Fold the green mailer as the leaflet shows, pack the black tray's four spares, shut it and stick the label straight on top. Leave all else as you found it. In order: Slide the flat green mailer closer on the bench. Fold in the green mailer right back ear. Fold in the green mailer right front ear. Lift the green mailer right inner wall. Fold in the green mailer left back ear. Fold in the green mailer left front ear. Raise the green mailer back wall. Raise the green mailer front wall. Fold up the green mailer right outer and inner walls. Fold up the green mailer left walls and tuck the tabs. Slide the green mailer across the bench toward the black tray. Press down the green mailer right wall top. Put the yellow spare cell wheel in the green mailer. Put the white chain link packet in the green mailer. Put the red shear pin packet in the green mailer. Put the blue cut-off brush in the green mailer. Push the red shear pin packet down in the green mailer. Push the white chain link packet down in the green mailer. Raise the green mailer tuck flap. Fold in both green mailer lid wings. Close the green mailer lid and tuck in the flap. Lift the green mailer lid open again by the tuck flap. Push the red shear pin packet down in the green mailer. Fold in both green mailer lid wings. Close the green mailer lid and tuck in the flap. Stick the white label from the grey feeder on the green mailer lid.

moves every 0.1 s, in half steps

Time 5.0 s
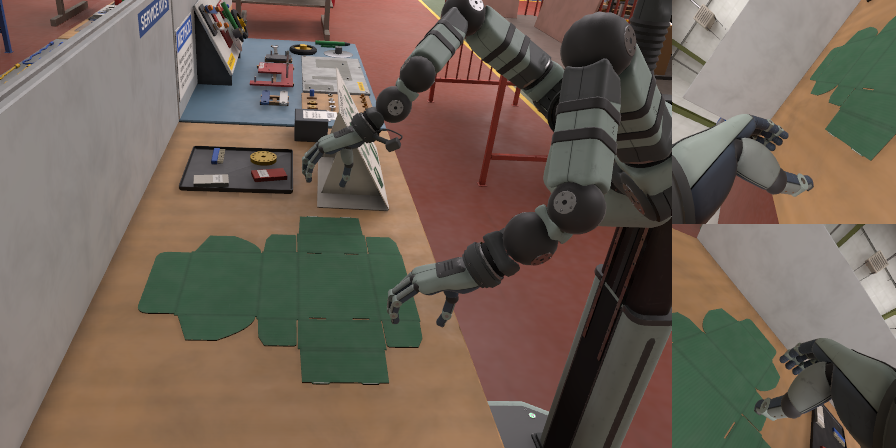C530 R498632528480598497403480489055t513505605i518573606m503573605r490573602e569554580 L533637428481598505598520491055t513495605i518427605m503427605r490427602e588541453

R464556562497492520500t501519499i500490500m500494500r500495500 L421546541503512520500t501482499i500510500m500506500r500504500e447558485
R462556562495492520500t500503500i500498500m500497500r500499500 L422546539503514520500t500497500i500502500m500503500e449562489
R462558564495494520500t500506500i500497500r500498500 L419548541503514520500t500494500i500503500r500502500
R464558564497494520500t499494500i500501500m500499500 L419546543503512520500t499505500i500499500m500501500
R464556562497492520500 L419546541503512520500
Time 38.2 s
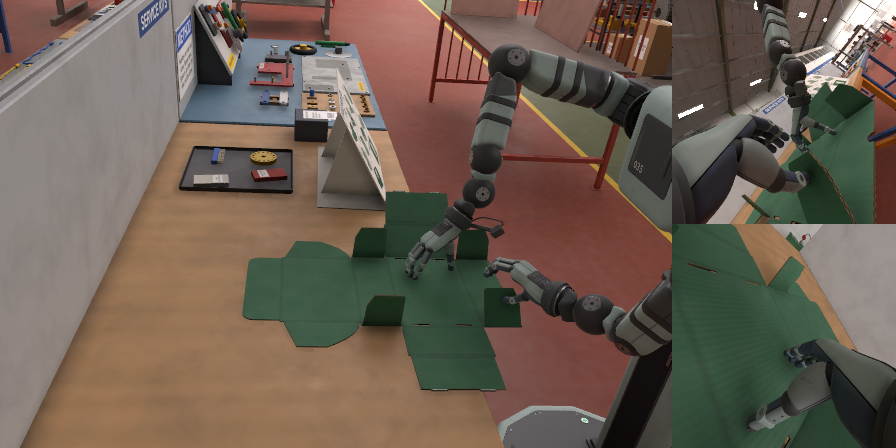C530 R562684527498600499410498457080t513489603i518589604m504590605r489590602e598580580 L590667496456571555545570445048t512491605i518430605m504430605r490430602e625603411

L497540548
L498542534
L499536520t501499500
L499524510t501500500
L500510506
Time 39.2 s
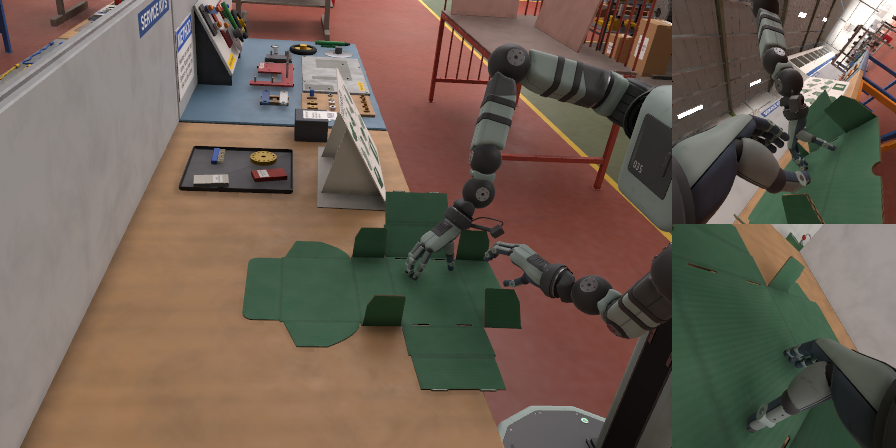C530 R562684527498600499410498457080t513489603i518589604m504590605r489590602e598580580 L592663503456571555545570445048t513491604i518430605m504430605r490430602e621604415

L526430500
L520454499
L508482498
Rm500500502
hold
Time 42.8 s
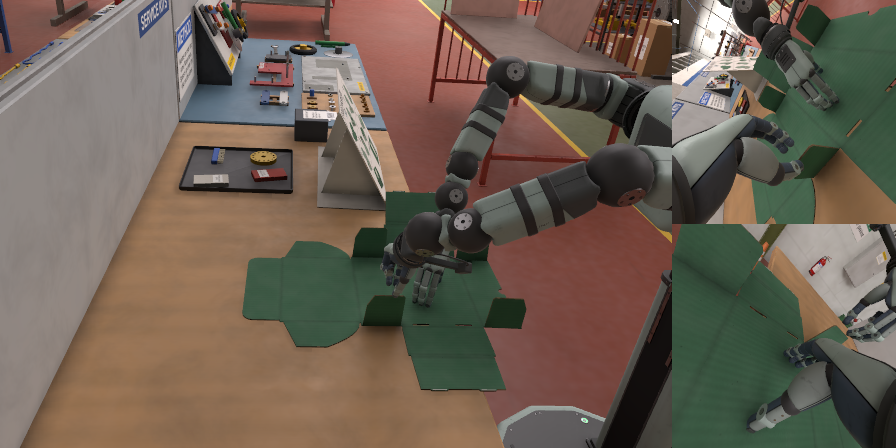C530 R560684509499600498458497409080t512489603i518589604m503589604r489590602e597584572 L535661481483599501506502400020t513476604i519444605m505443605r492466555e604584446

L490504497t500504500
Rm500503502
hold
hold
Rm500504501
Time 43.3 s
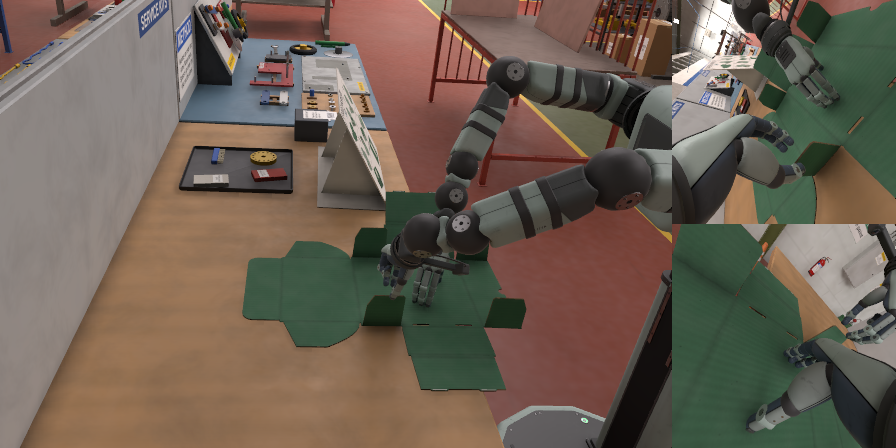C530 R559684509498600497458497409080t513489603i518589604m504588605r489590602e597584572 L534662481482598501506502400026t513480604i520442605m505441605r492466555e604585446

Rt500501500 L498502496
L496502496
Rt500502501m499504501 L498502496
Rm499505501
hold
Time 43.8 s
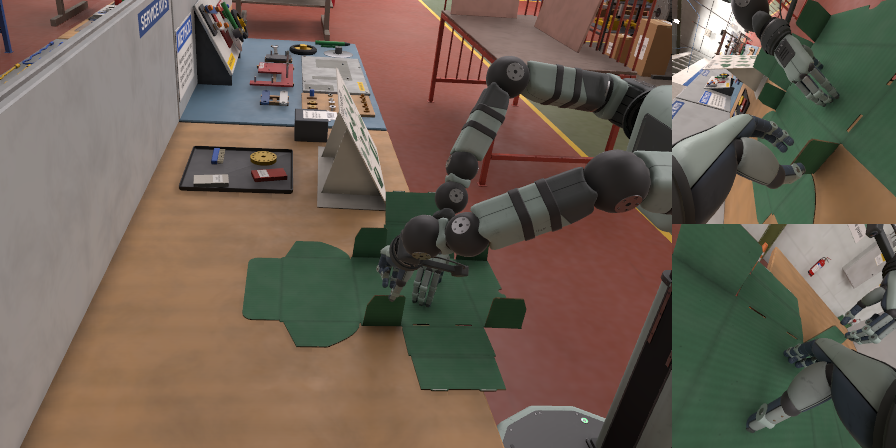C530 R559684509498600497458497409080t513489603i518589604m504588605r489590602e597584572 L533662481482598501506502400026t513480604i520442605m505441605r492466555e604586446

hold
L496512500t500498500i500503500m500502500
Rt500501500m499506500 L492526500500502500500t500496500i500505500m500505500
L492534500t500496500i500505500
L492534498t500496500i500504500m500505500
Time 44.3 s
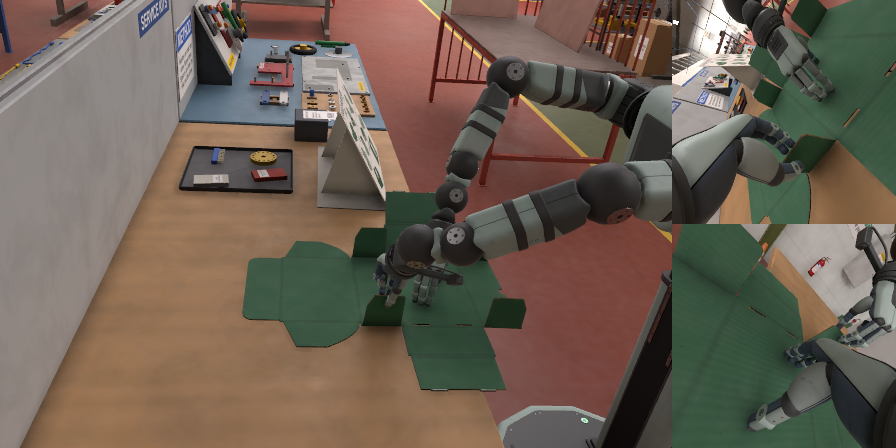C530 R560684509498600497458497409080t513490603i518589604m504589606r489590602e597584572 L532668481482598501505502400018t513476604i520446605m505446605r492466555e603592447

L492534498t500501500i500501500m500501500
Rt500501500m499506500 L494530500t500492498i500505499m500504499r500500499
L496518500t499500500i500501500m500501500r500501500
Rt500502500 Lt500499500i500501500r500500501
Lt501492498i499504499m500504499r500500499
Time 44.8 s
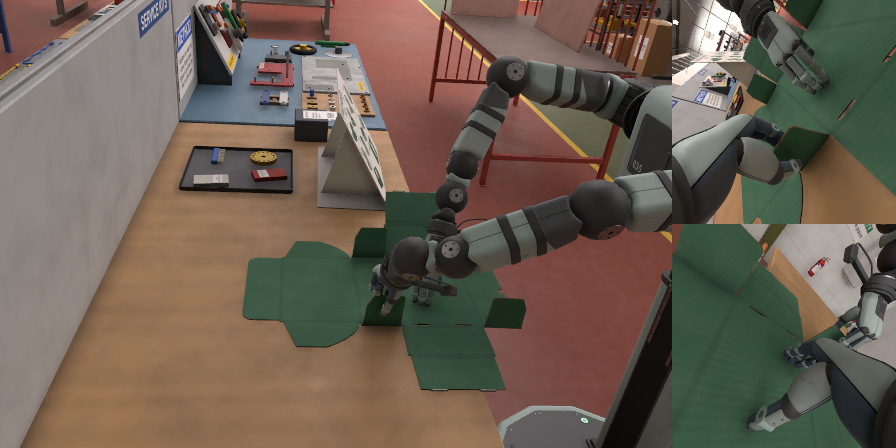C530 R560684509498600497458497409080t513490603i518589604m504589605r489590602e597584572 L530673481482598501505502400012t513473604i520449605m505448605r492466556e603600449

Rt500503501m499506500 Lt500501501i500499500m500499500r500499500
Rt500503501m499506500 Lt500502501
Rt500504501 Lr500500501
Rt500505501 Lt500501500
Lt500497500i500504500m500504500
Rt500503500 Lt500495500
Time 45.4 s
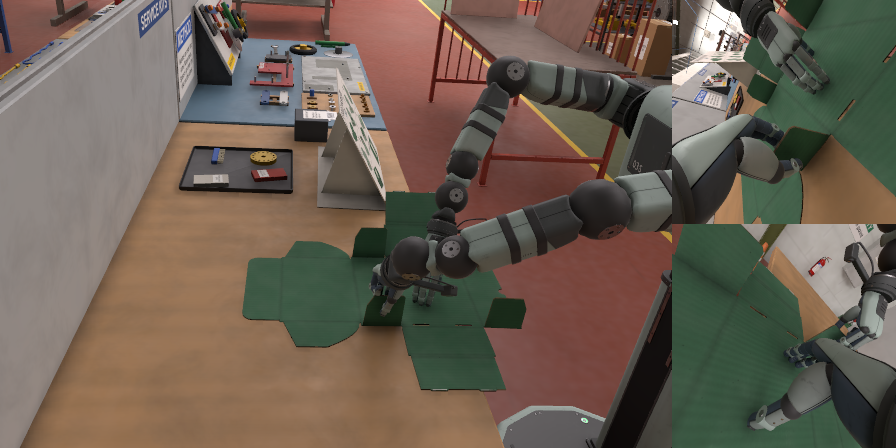C530 R560684509498600498458497409080t513491603i518589604m504590605r489590602e597584572 L530673481482598501505502400012t513473604i520449605m505448605r492466556e603600449

Li500505500m500504500
Lt500496500i500505500m500504500
Rt501503501m498505500 Lt500496500i500505500m500504500
Lt500496500i500505500m500505500
Rt501503501 Lt500501500i500501499m500505500
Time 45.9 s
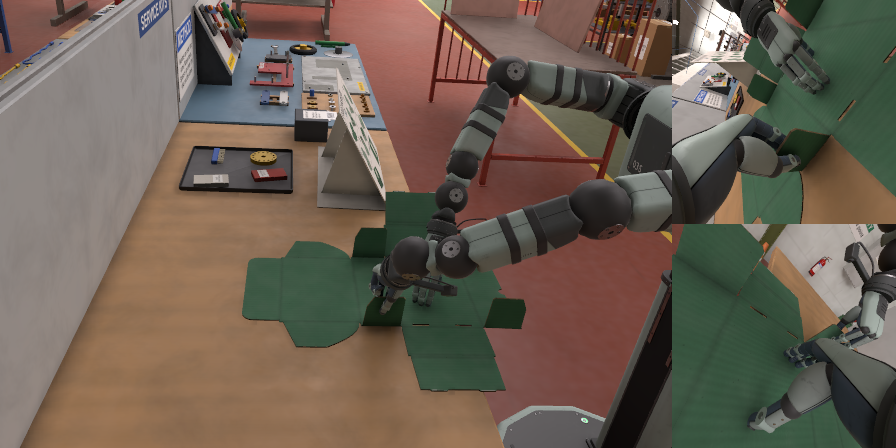C530 R560684509498600498459497409080t513491603i518589604m503590605r489590602e597584572 L530673481482598501505502400001t513468605i520455606m505454605r492466556e603600449

Lt501484493i498508496m499506496r500500499
L510494501500500504500t504470484i496515492m499511492r500500497
Rm499501500 L522482503500500508500t506461475i495517490m499514490
L534474504499500512500t506463476i495518489
Rm499500500 L542474505499500516500i495519489m501515491r500500498
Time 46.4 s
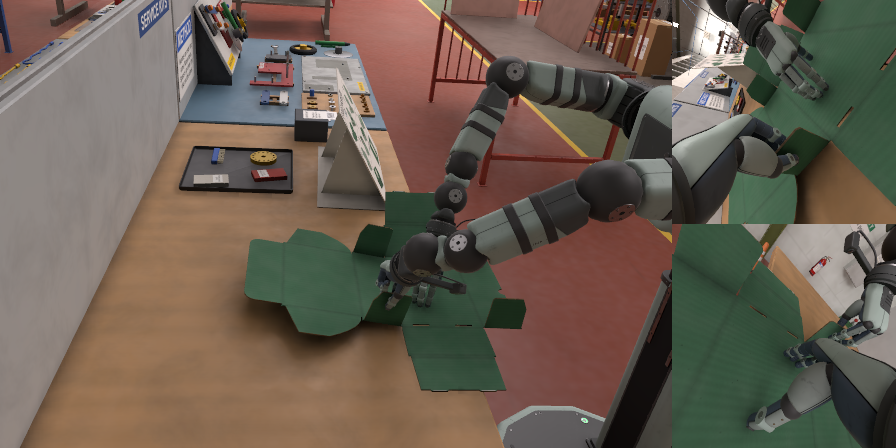C530 R559684509499600498459498409080t513490603i518589604m503594604r489590602e597584572 L534670481477597500505502400000t512466604i520457605m504457604r492466553e604588446

Rt500504500m499498501 L546482505499500516500t506465477r500500498
Rm499495502 L550492509499500514500r500500498e515450485
Rt498504501m498493503 L549502511499502514500e513464487
Rt497505501m497492503 L549508511499502514500i494520489m499514491r500500498
Rm497491503 L545516511501502512500
